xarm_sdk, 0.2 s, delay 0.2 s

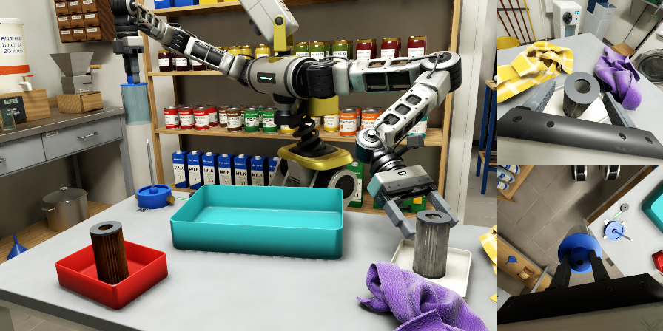R 502 -135 346, -1 0 -100, -20 98 0, 34. L 174 695 94, 8 84 -54, 100 -9 0, 90. Base. Camera 759 1150 421, -43 -86 -28, -89 46 -5
right.set_servo_cartesian([501.5, -135.2, 346.1, 179.9, -0.3, -168.7])
right.set_gripper_position(260)
left.set_servo_cartesian([174.1, 695.4, 94.3, -179.6, -57.2, 84.3])
left.set_gripper_position(692)
base.move(0.0, 0.0, 0.0)

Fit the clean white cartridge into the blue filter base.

right.set_servo_cartesian([501.2, -135.3, 346.6, 180.0, -0.3, -168.7])
right.set_gripper_position(0)
left.set_servo_cartesian([175.8, 716.6, 79.2, -179.8, -57.2, 84.2])
base.move(-0.2, 0.0, 0.0)
